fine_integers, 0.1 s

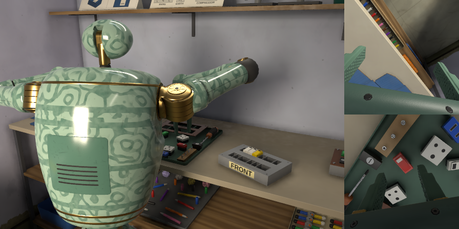R 436 -207 102, 0 -1 -100, -54 84 -1, 50. L 438 351 126, -1 0 -100, -37 93 0, 110. Base. Camera -815 -396 595, 93 18 -31, 18 -98 -2
43606,-20687,10222,8775,-30107,182,5027,43776,35094,12565,5929,-30791,8,11000,0,0,0

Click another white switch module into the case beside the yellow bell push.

42355,-14620,10170,8063,-30348,-9,5027,43767,35107,12548,5925,-30792,29,11000,-2,7,3
